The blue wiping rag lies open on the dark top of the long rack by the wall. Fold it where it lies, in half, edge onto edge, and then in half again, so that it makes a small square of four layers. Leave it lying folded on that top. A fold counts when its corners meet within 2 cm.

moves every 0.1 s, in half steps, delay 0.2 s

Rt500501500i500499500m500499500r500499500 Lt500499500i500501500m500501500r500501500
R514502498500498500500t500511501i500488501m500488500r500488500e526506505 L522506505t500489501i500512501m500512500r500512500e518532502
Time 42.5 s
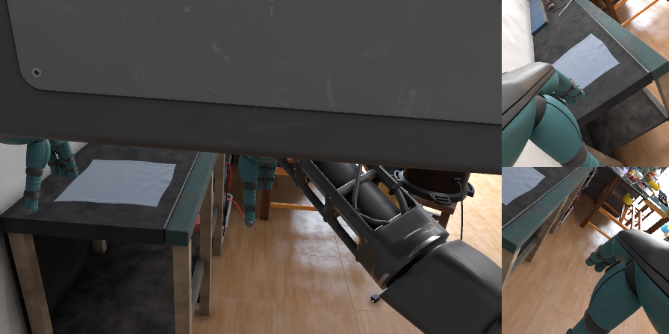C525 R503577388499600500506500600096t515488623i521606624m504606625r487607622e556555294 L423576385500600499494499400096t515512623i521394624m504394625r487393622e388513278

R537508493i500487501e569512515 L556514516500504500500i500513501e534566517
R568512489500496500500t500515501i500487501m500488500r500489500e612514525 L598524523500506500500t500485501i500513501m500512500r500512500
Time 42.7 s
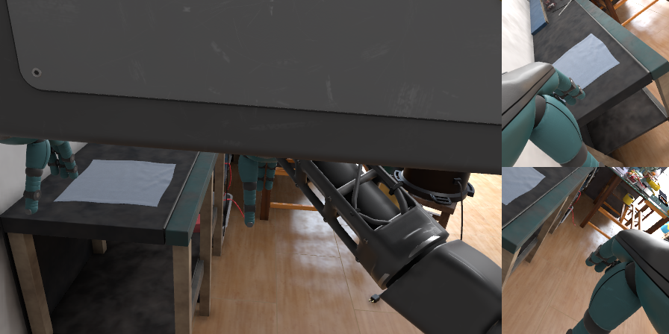C525 R503577387499600500506500600096t515489623i521604625m504606625r487606622e556555294 L423576385500600499494499400096t515511623i521396625m504394625r487394622e388513278

R587516485500492500500t500513500i500488500m500488500r500489500e634504524 L624530526500506500500t500487500i500512500m500512500r500512500
R591518484500492500500t500513500i500489500m500488500r500488500e614490491 L635528518500508500500t500487500i500511500m500512500r500512500
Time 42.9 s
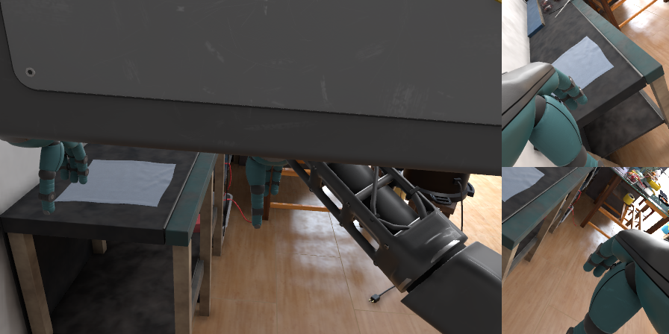C525 R508578386499600500505500600081t515498624i521594625m504595625r488596622e563556295 L430578387500600499492499400081t515502624i521406625m504405625r487404622e392519279

R589518482500492500500t500512500i500490500m500488500r500488500e591478466 L639524504500508498500t500488500i500510500m500512500r500512500
R587518479498492500500t500512500i500489500m500488500r500488500e586470459 L639518484500508498500t500488500i500511500m500512500r500512500e584570517
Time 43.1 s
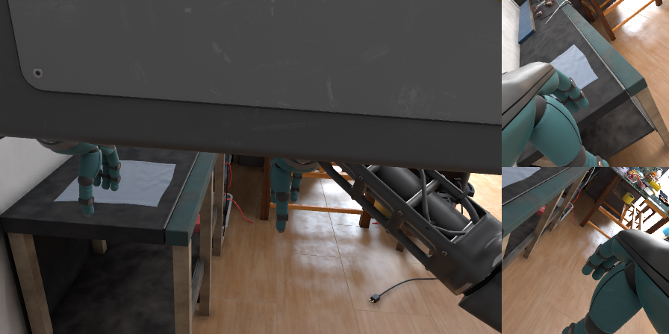C525 R518580385500600501501499600066t515506624i521586626m504589625r488590622e577557297 L444581390499600499490499400066t515494624i521414626m504411625r488411622e396529285

R591518480498492498500t500510500i500488500m500488500r500488500e591462466 L639514470500508498500t500490500i500512500m500512500r500512500
R581516484500492500500t500508500i500494500m500495500r500495500 L623508468500508500500t500491500i500506500m500505500r500505500
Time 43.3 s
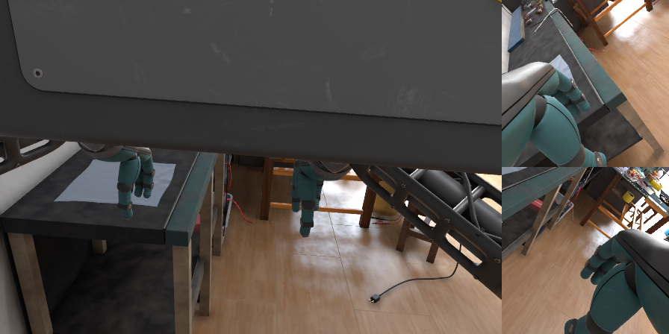C525 R527582383499600500499500600053t515513624i521581626m504581625r488582622e586555294 L458584390500600499488499401053t515487624i521419626m504419625r488418622e402538290

R560512488500494500500t500502500i500495500m500495500r500495500 L592504474500506500500t500498500i500505500m500505500r500505500
R533508492t500503500m500497500r500497500 L551500483t500497500m500503500
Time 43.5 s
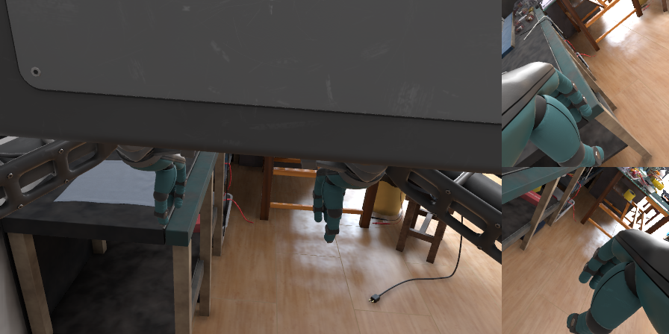C525 R536584381500600500496500600038t515520624i521573626m504574625r488574622e596551290 L473585386500600500485500401038t515480624i521427626m504426625r488426622e412544290

Rt500503499i500496499 L519500492t500498499i500504499
R500502500t501513497i500492498m500496499 Lt501488497i500508498m500504499
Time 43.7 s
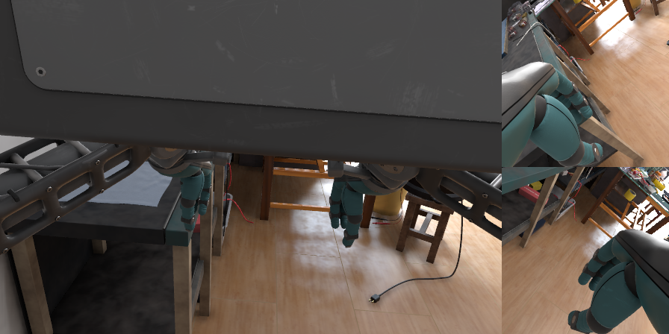C525 R542585380500600500494500600035t515522624i521571626m504572625r488573622e603547288 L482585384500600500483500401035t515478624i521429626m504428625r488427622e419547290

Rt500501500i500501500m500499500 Lt500499500i500499500m500501500
Li500497501
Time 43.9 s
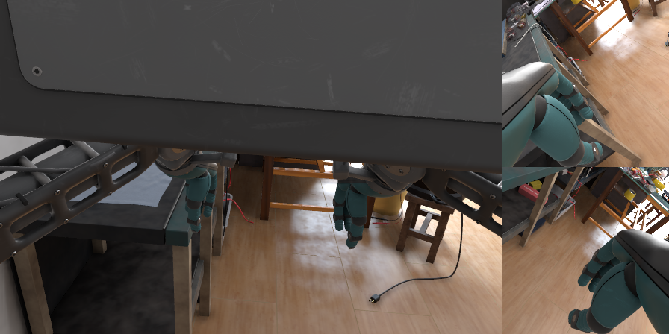C525 R543585379500600500494500600030t515524624i521569625m504570625r488571622e605546287 L483585383500600500483500402030t515476624i521431625m504430625r488429622e421547289

Rm500501500
Ri500501500m500501500 Lm500499500
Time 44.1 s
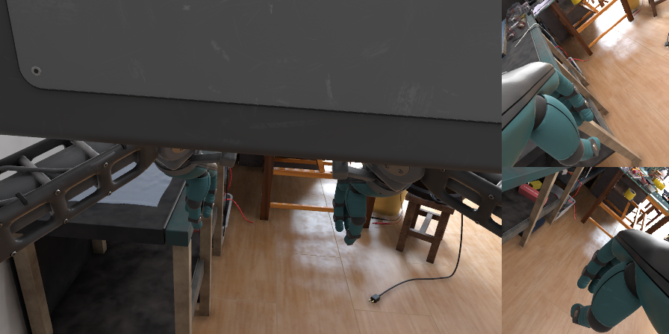C525 R543585380500600500494500600022t516530623i521565624m504569625r488571622e605546287 L483585383500600500483500402023t516471623i521435624m504431625r488429622e421547290

Lt500501500 B502500504
B505500510
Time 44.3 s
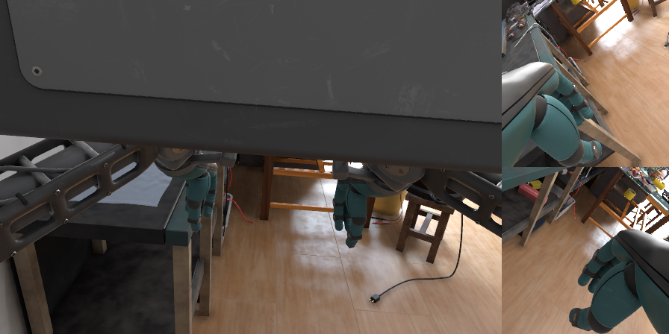C525 R543585380500600500494500600030t515525624i521570625m504569625r488571622e605546287 L483585383500600500483500402030t515475624i521430626m504431625r488429622e421547290

B510500517
B514500524
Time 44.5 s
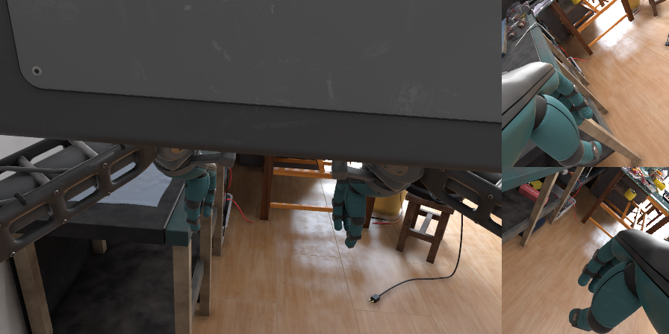C525 R542585380500600500494500600030t515524624i521570625m504570625r488571622e605546288 L483585383500600500483500401030t515476624i521430626m504430625r488429622e421547289

B518500531
B522499538
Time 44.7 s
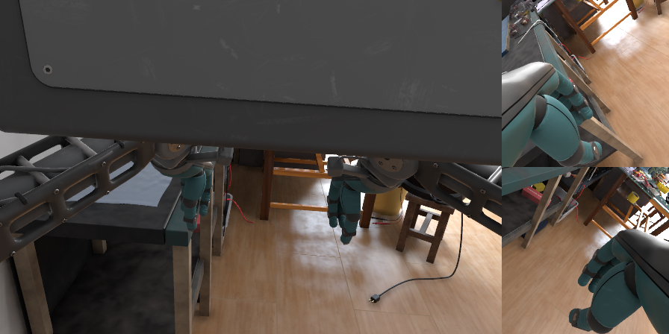C525 R541585382500600500491500600030t515524624i521570625m504570625r488571622e606546291 L481585384500600500485500401031t515476624i521430626m504430625r488429622e421547289

B526498544
B531497550
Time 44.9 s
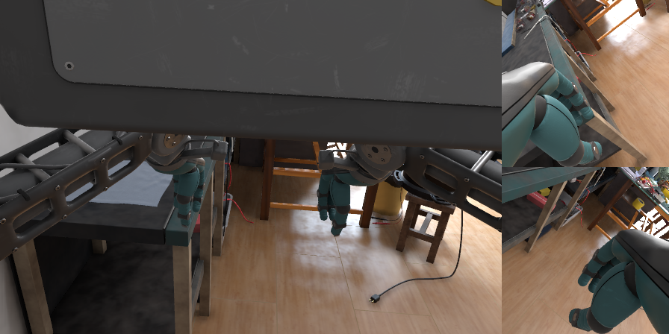C525 R537585389500600500486500599030t515524624i521570625m504570625r488571622e606546299 L477585387500600500491500400031t515476624i521430626m504430625r488429622e423547289

B535496555
B539494560
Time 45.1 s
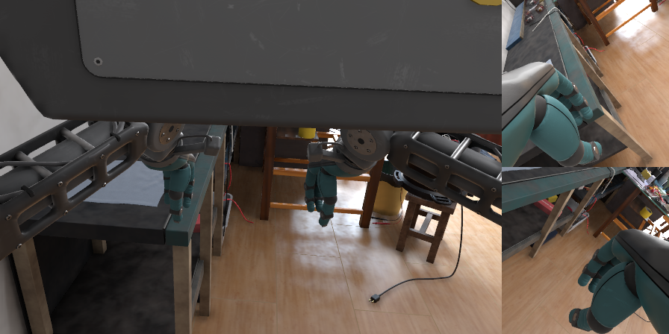C525 R532585396500600500479500598030t515524624i521570625m504570625r488571622e608546311 L473585391500600500498500400031t515476624i521430626m504430625r488429622e425547289

B543491566
B547488570
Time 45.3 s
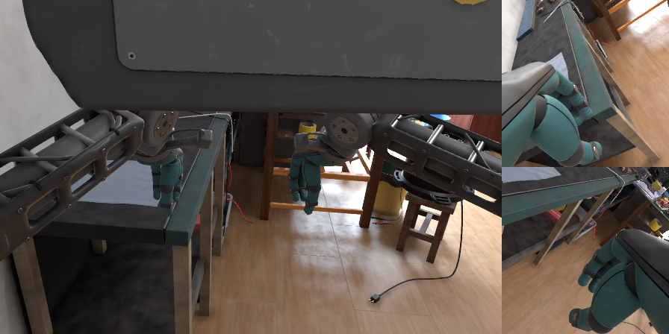C525 R528585403500600500473500596030t515524624i521570625m504570625r488571622e608546326 L469585394500600500504500400031t515476624i521430626m504430625r488429622e428547290

B551484574
B554480578
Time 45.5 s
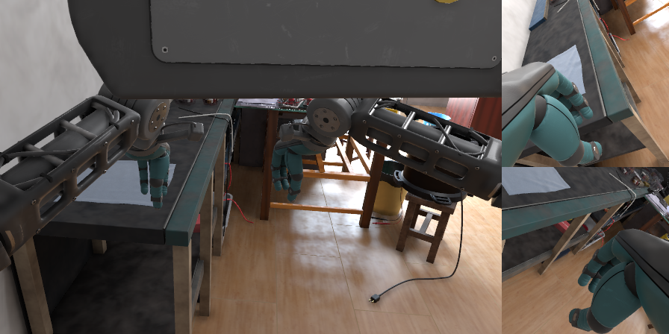C525 R521585413500600500464500593030t515524624i521570625m504570625r488571622e608546344 L463585399500600500513500401031t515476624i521430626m504430625r488429622e432547291

B556476581
B557472583
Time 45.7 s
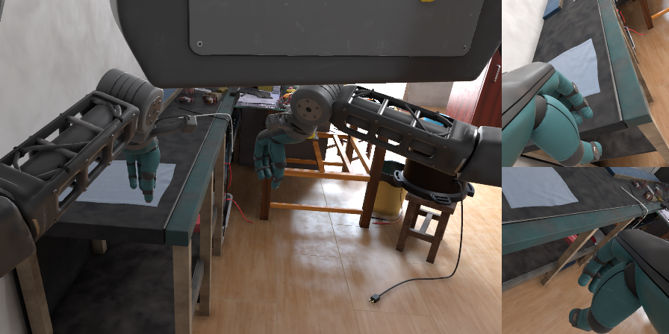C525 R511585428500600500452500588030t515524624i521570625m504570625r488571622e607546366 L455585406500600500526500404031t515476624i521430626m504430625r488429622e438547294

L500500500 B557467585
B556463587
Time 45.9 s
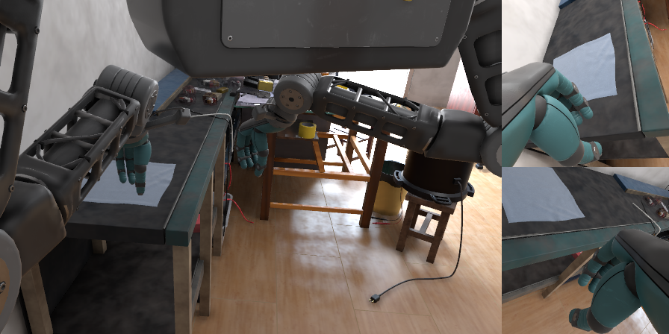C525 R504585438500600500444500583030t515524624i521570625m504570625r488571622e605546390 L451585411500600500535500406031t515476624i521430626m504430625r488429622e445547298

B555459588
B553455588
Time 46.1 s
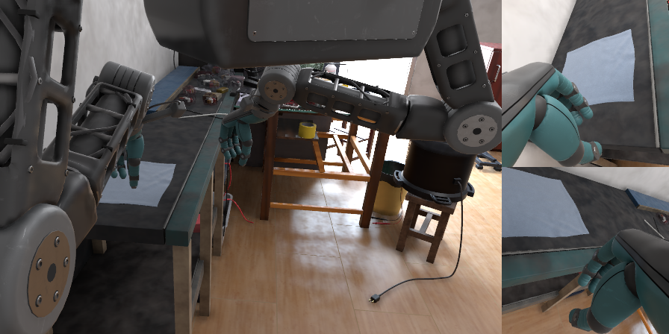C525 R495585450500600500434500575030t515524624i521570625m504570625r488571622e601546415 L446585416500600500546500411031t515476624i521430626m504430625r488429622e454547304

B549451588
B545449587
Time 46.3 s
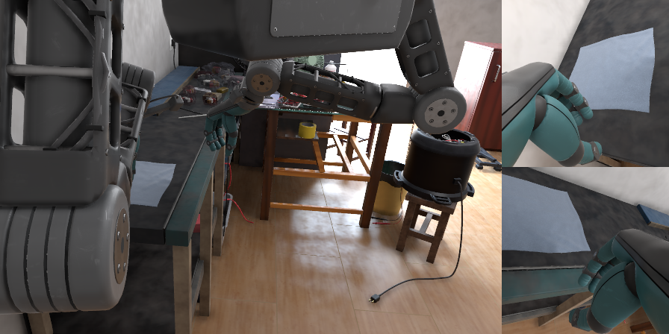C525 R484585465500600500423500564030t515524624i521570625m504570625r488571622e595546440 L440585423500600500560500420031t515476624i521430626m504430625r488429622e463547312

B541448586
B537447584
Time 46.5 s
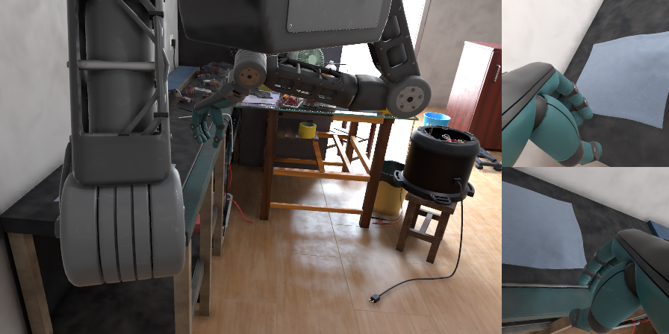C525 R477585473500600500417500556030t515524624i521570625m504570625r488571622e589546465 L438585427500600500567500426031t515476624i521430626m504430625r488429622e474547321

B532447582
B526449578
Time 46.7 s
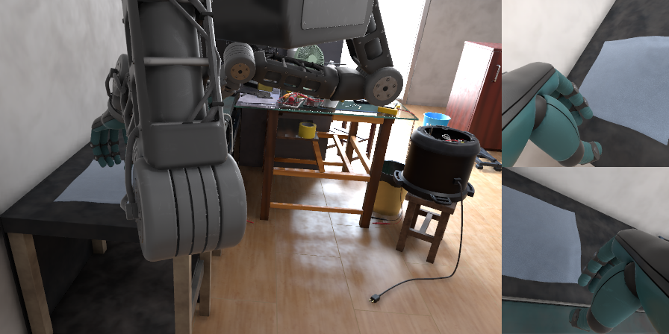C525 R468585484500600500409500542030t515524624i521570625m504570625r488571622e581546488 L436585433500600500578500438031t515476624i521430626m504430625r488429622e486547331

B521451575
B518454571
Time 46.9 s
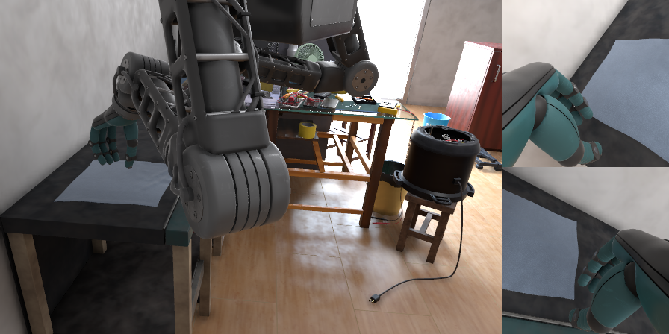C525 R461585491500600500405500531030t515524624i521570625m504570625r488571622e572546509 L435585436500600500585500447031t515476624i521430626m504430625r488429622e497547341

B514456567
B510460561
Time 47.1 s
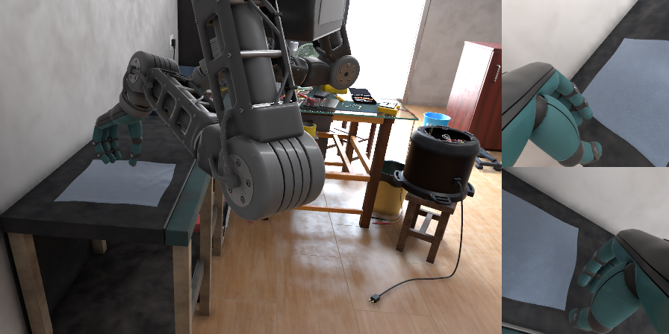C525 R456585495500600500402500521030t515524624i521570625m504570625r488571622e564546526 L436585439500600500590500457031t515476624i521430626m504430625r488429622e507547351

B508464556
B505469551
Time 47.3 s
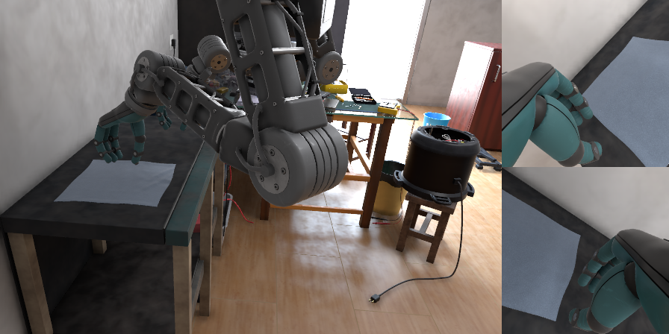C525 R452585498500600500401500514030t515524624i521570625m504570625r488571622e555546541 L437585440500600500593500463031t515476624i521430626m504430625r488429622e517547360

B503473545
B502477539
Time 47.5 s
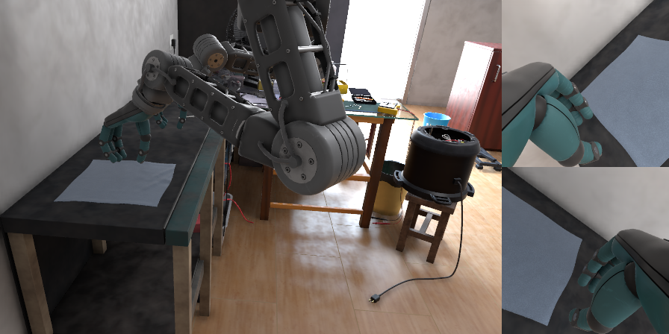C525 R448585501500600500400500504030t515524624i521570625m504570625r488571622e548546552 L439585442500600500596500473031t515476624i521430626m504430625r488429622e524547369

B501481532
B500485526
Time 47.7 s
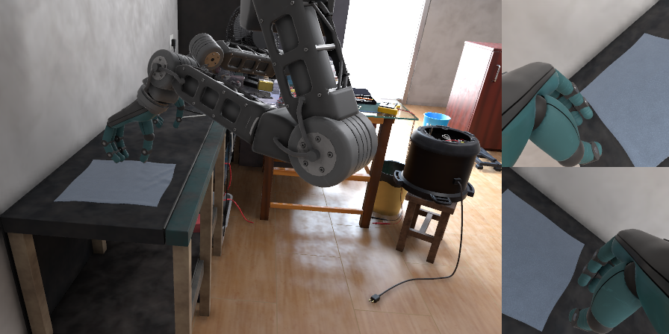C525 R446585502500600500400500497030t515524624i521570625m504570625r488571622e542546559 L441585442500600500598500479031t515476624i521430626m504430625r488429622e531547375

B500490519
B500494512
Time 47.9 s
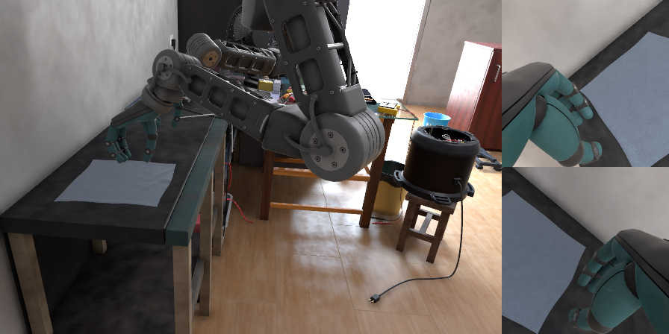C525 R445585503500600500400500493030t515524624i521570625m504570625r488571622e537546565 L442585443500600500599500484031t515476624i521430626m504430625r488429622e535547381

hold
hold
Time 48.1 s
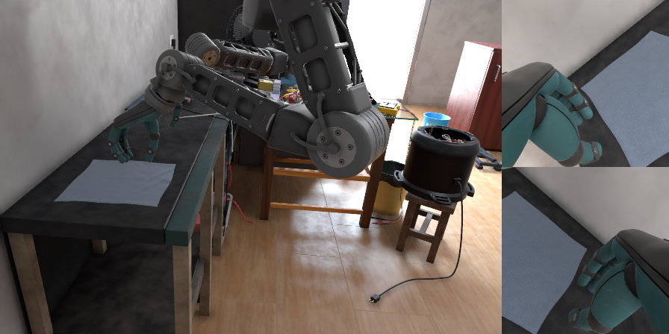C525 R444585503500600500400500490030t515524624i521570625m504570625r488571622e534546568 L443585443500600500599500486031t515476624i521430626m504430625r488429622e538547384

hold
R476514495500504500500 L477516507500496500500
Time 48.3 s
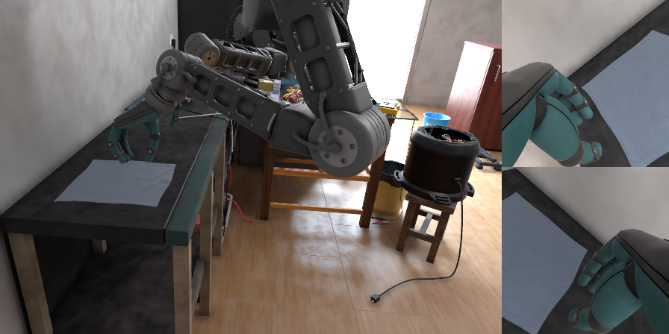C525 R444585502500600500401500490030t515524624i521570625m504570625r488571622e534546569 L443585443500600500599500487031t515476624i521430626m504430625r488429622e539547384

R451532491500506500500 L454534514500494500500
R427548488500510502500 L433550519500492502500
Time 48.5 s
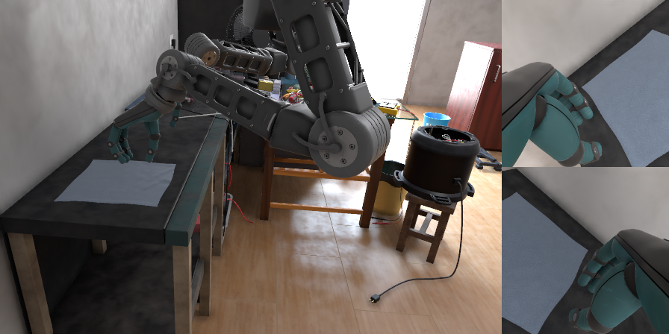C525 R444585502500600500401500490030t515524624i521570625m504570625r488571622e534546568 L443585442500600500599500487031t515476624i521430626m504430625r488429622e539547384

R419560487500512502500 L427562521500488502500
R427572486500512502500 L435576522502488502500e448526542
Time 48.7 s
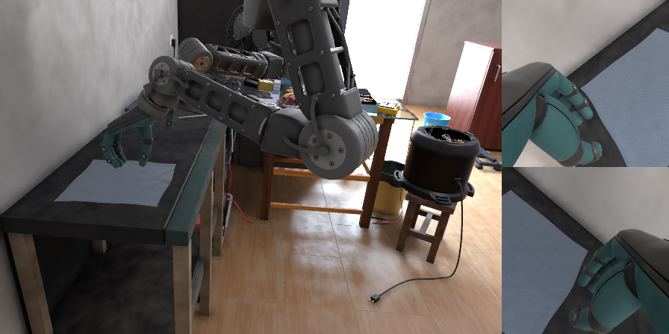C525 R437590501500600500400500493030t515524624i521570625m504570625r488571622e531548565 L437590444500600500599500490031t515476624i521430626m504430625r488429622e535550388

R439580488500510502500 L445582519502488502500e442518512
R459572491 L462574511e454510498
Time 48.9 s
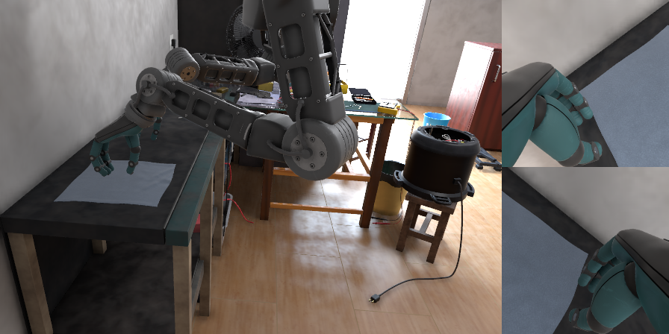C525 R431595500500600500400500496030t515524624i521570625m504570625r488571622e526552560 L431595446500600499600500493031t515476624i521430626m504430625r488429622e530553393

R474558495500502500500 L477558503e474506501
R490542499500502500500 L494542503e491502505
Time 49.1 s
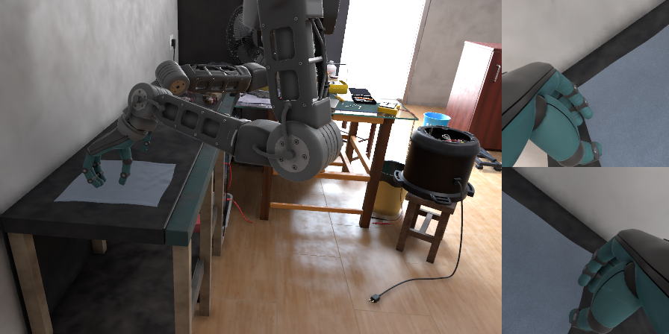C525 R423605499499600500400499501030t515524624i521570625m504570625r488571622e521554555 L424606449499600500600501498031t515476624i521430626m504430625r488429622e524555395

R500530500 L500530502e497502504
R502520500 L502520500500500500500e500500502
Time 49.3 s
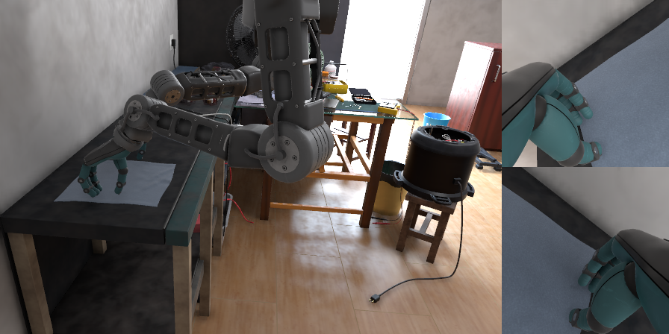C525 R421609498499600500400499501030t515524624i521570625m504570625r488571622e519555553 L422610448499600500600501498031t515476624i521430626m504430625r488429622e521556395

R500514500 L500514498
R502512500
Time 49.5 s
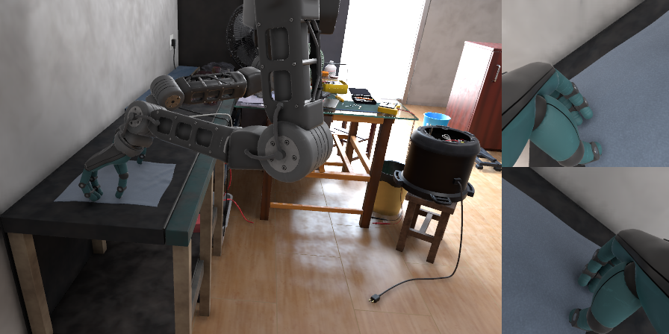C525 R420613498499600500400499502030t515524624i521569625m504570625r488571622e518556552 L422614449499600500600501498031t515476624i521430626m504430625r488429622e521556395

Li500499500
Ri500501500 L504510499
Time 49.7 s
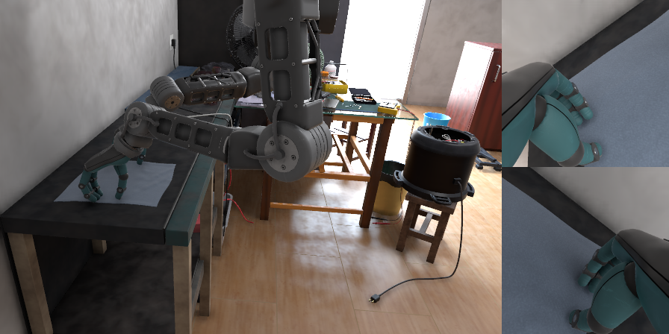C525 R420613498499600500400499502031t514523624i521569625m504569625r488571622e518555552 L421614449499600500600501498031t515477624i521431625m504430625r488429622e520556395

hold
Rt501505500i500497500m500496500r500495500 Lt500495500i500505500m500504500r500505500
R502510502 L500510498
R498508502i500497500r500494500 L498508498m500504500r500505500
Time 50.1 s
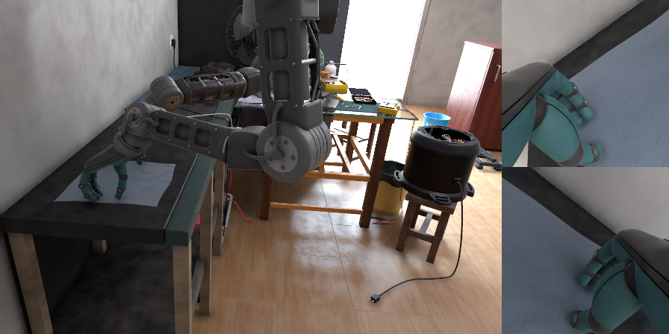C525 R420613498499600500400499502031t514523624i521569625m504569625r488571622e518556552 L421614449499600500600501498031t515477624i521431625m504431625r488429622e520556396

R496508503t501506500i500496500m500496500r500494500 L496508497i500505500m500505500r500505500
R494508503m500496501r500495500 L492508497t501494500i500505500r500505500
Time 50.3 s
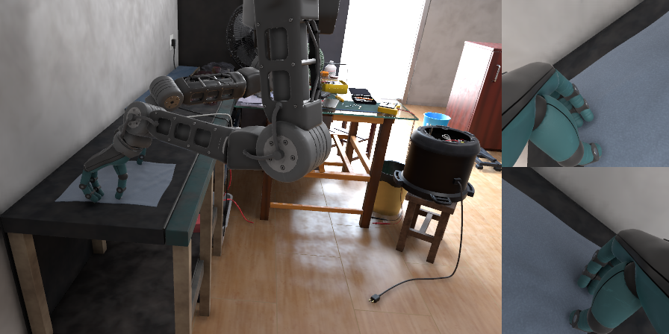C525 R420613498500600500400500502028t514523624i521567625m504566625r488567622e518556552 L421614449499600500600501498028t514477624i521435625m504434625r488433622e520556396

R492506503t501502500i500496501m500496501r500494500 L492508497i500505500m500505500r500505500
R492506503i500496500m500496500r500494500 L492506497t501493500i500505500m500505500r500505500
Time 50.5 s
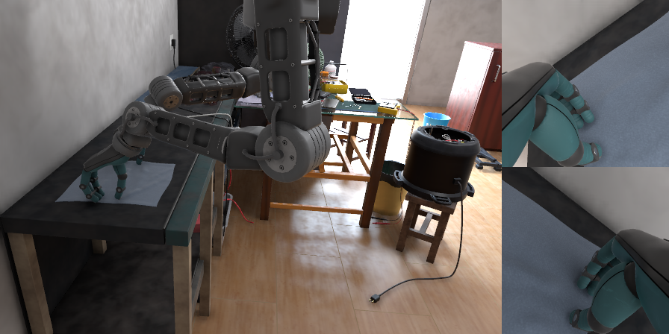C525 R420613498500600500400500502026t514523625i521565625m504564625r488563622e518556552 L421614449500600500600500498026t514477625i521437625m504436625r488436622e520556396

R494508503i500495500m500495500r500494500 L492506497t501491499i500505500r500505500
R494508501i500495500m500495500r500494500 L492508497t501490499i500506500m500505500r500506500
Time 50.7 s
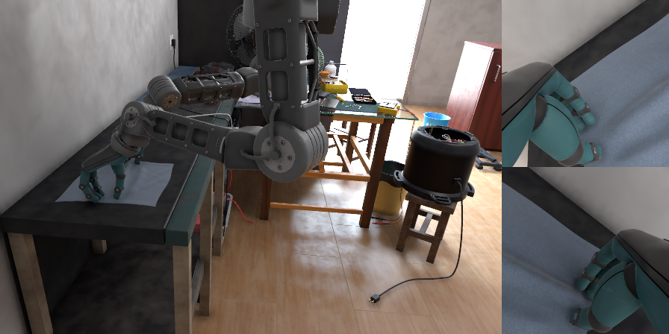C525 R419613498500600500400500502022t514524625i521562625m504561625r488560622e517556552 L420614449500600500600500498023t514478625i521440626m504439625r488439622e519556396

R494508501i500495500m500495500r500494500 L494508497t500491499i500506500m500505500r500506500
R494508503i500495500m500495500r500494500 L494508497i500506500m500505500r500506500
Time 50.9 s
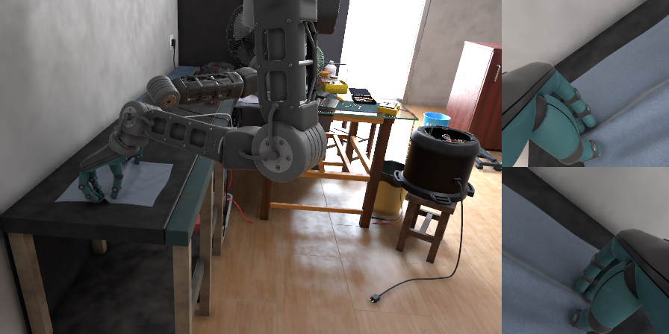C525 R418613498500600500400500502021t514522625i521559625m504558625r488556622e516556552 L419614449500600500600500498016t515474625i521443626m504442625r488442622e518557396

R494508503i500495500m500495500r500494500 L492508499t500492499i500506499m500505500r500506500
R494508503i500495500m500495500 L494508499t500493499i500506498m500505500r500506500
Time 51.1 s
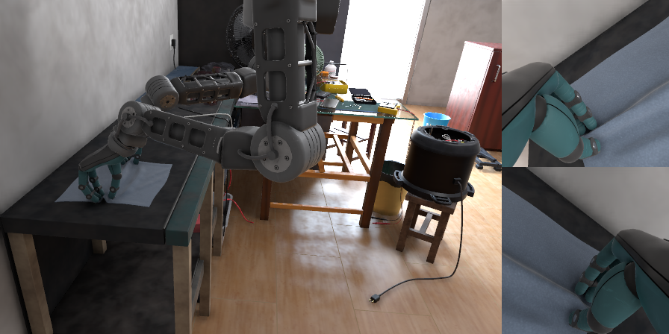C525 R417613498500600500400500502018t514522625i521556625m504555625r487552622e516556552 L419614449499600500600501498010t515471625i521447626m504445625r487446622e518557396

Ri500495499m500495500 L496508497t501491499i500504499m500505500
R498506502i500495499m500496500 Lm500505500
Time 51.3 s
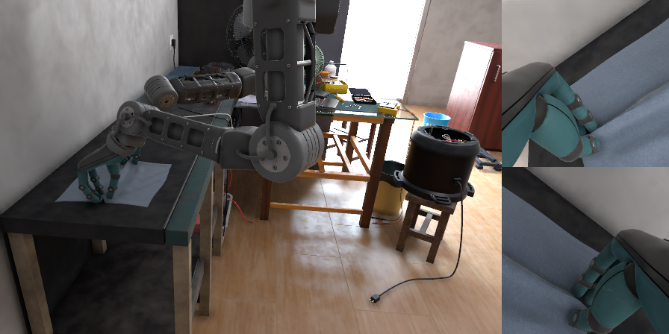C525 R416613498500600500400500502015t514522625i521553625m504551625r487549622e515556551 L418614449500600500600500498006t514470625i521451625m504448625r487450622e517557396

Rt501516497i500496498m500499499 Lt501492499
Rt503533490i499487494m501495496 Lt501491499
